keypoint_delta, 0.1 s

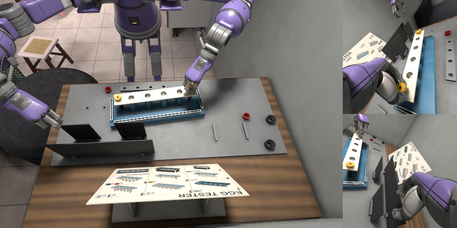R -394 563 293, 0 100 0, 88 0 -48, 38, tips 15 20 124, 24 73 126, 6 74 125, -10 40 66. L 92 640 503, 0 100 0, 66 0 75, 23, tips 15 -26 124, 24 -63 125, 7 -64 125, -10 -41 59. Base. Camera 797, 1 87 49, 100 -1 0

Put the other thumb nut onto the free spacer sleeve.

R500500500496500502504500498t499500501i500501500m500501500r500500500 L500504500491500489510500511t500494499i499502500m500502499r500500501
